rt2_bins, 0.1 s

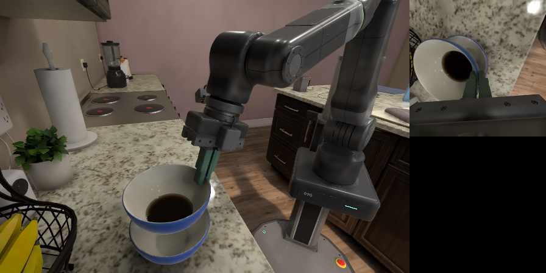R 556 -300 137, 26 -15 -95, -82 49 -30, 4. Camera 827 -158 369, -81 -41 -43, -46 89 2

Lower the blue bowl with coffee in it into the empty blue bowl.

0 128 128 119 128 128 128 255
